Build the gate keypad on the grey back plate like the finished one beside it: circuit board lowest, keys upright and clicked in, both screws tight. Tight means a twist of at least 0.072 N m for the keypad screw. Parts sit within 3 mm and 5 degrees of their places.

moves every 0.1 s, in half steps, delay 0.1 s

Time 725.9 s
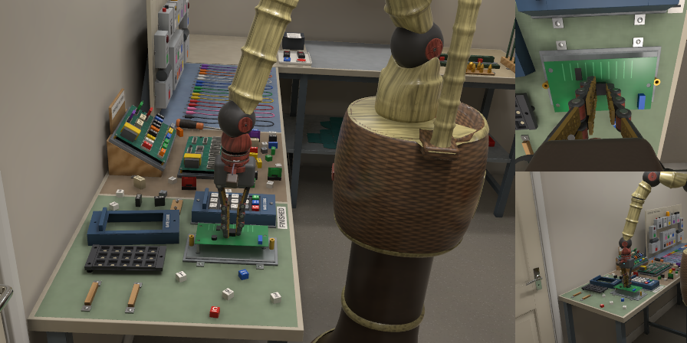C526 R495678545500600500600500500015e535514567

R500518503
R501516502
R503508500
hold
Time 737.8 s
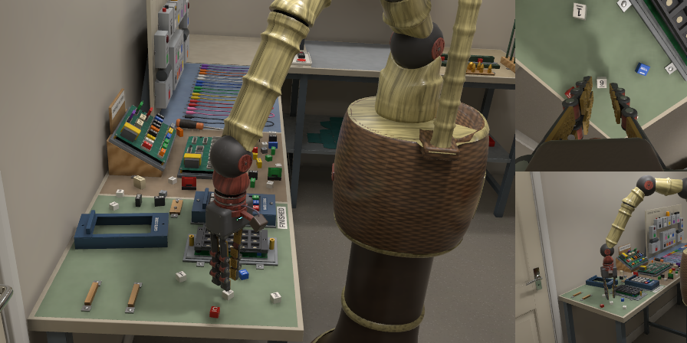C526 R495681501501600500566500576027e539526544

R504510502498502501500
R504522502498504501500
R505530504500504500500
R504526502500502500484
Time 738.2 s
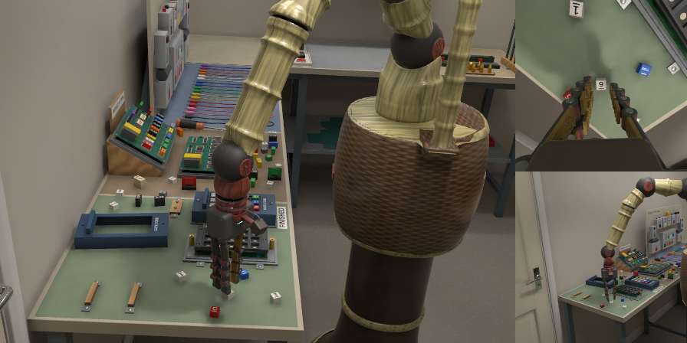C526 R495684501500600499567500574027e538527543

R505522504
R504514502
R501504502
R502500503
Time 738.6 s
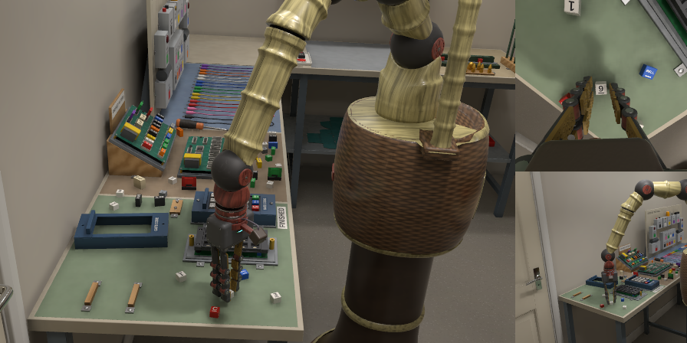C526 R495688501500600499567500574026e537531542

hold
hold
hold
hold
R503498500501500502490
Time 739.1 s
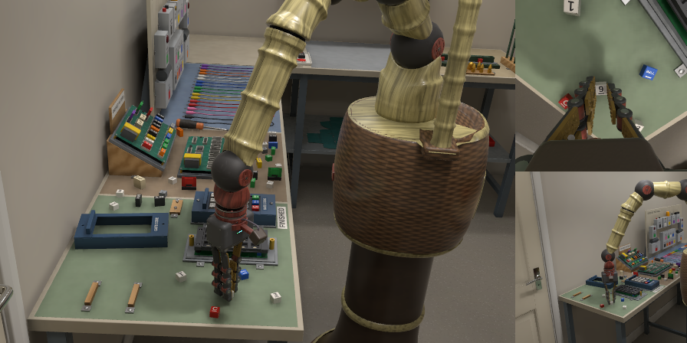C526 R495689501500600499567500574017e537531542

Re491504491
R503498500500500500500
R502498503
hold
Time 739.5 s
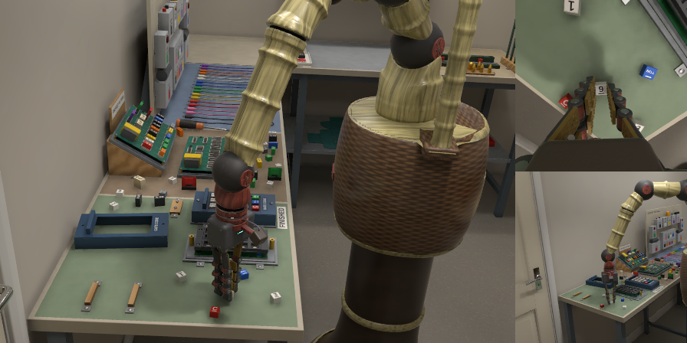C526 R495689501500600500567500574017e537531541

R502494503
R502476503
R501454502
R501426504500498500500
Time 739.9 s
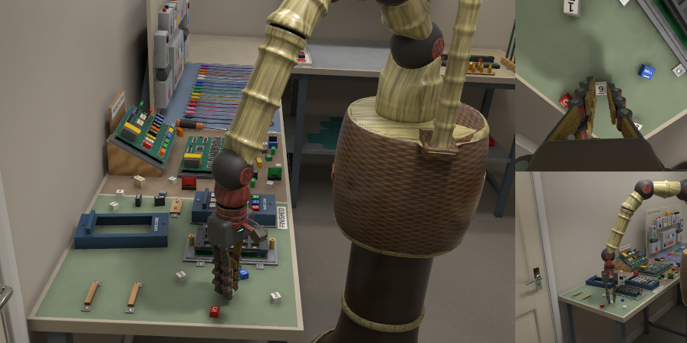C526 R495686501500600500567500574017e537530542

R504416516500494500500
R503434552500480500500
R505466593502464499500
R503490621502454499500
